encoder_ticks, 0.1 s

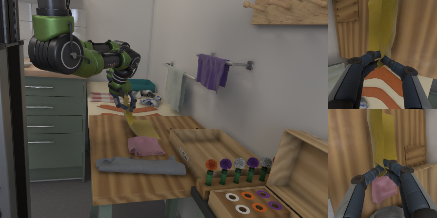R joints -52 -2 94 22 -89 41, 332 151 134, 40 35 -84, 90 0 43, 0, tips 0 -3 146, 12 5 148, -12 5 147. L joints 40 -14 107 -3 -110 -48, 332 361 134, 42 -21 -88, -90 0 -43, 0, tips 0 5 142, 12 -6 145, -12 -5 145. Torso joints 794. Camera 199 -919 455, 25 93 -28, 97 -23 10
1451,2026,3115,2302,1039,2518,0,0,-3,146,12,5,148,-12,5,147,2505,1889,3263,2016,792,1506,0,0,5,142,12,-6,145,-12,-5,145,794

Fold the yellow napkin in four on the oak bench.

1455,2023,3071,2354,1053,2501,0,0,16,136,12,-11,139,-12,-11,140,2505,1891,3219,1977,792,1505,0,0,-5,137,12,2,141,-12,3,142,794
